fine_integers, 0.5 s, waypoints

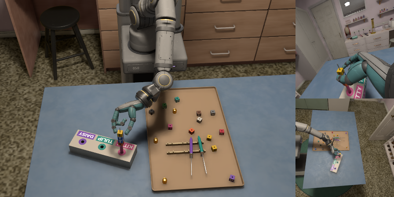R 647 -114 986, 86 -23 -45, -26 -97 0, 13, tips 12 21 104, 13 58 105, 5 36 62. Base. Camera 1356 -87 1852, -70 6 -71, 8 100 0
64662,-11376,98632,25456,-3295,15641,1315,1244,2144,10431,1301,5797,10541,547,3642,6157,0,0,0

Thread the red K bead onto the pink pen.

61236,-4636,98158,27030,1128,15766,1284,1259,2123,10434,1298,5786,10537,544,3653,6187,-1,-3,-2
